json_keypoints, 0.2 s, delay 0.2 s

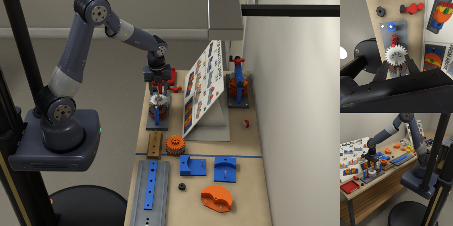R 403 267 906, 0 1 -100, 99 15 0, 48. Base. Camera 527 -1120 2022, -4 75 -67, 100 4 -2
{"arm": {"points": [402.8, 265.9, 1025.7, 368.8, 261.4, 905.7, 436.2, 272.0, 905.7]}, "base": [0.0, 0.0, 0.000]}

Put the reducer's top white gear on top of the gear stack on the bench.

{"arm": {"points": [402.9, 267.2, 1002.3, 371.9, 261.8, 882.4, 433.0, 273.6, 882.2]}, "base": [0.2, 0.0, 0.000]}
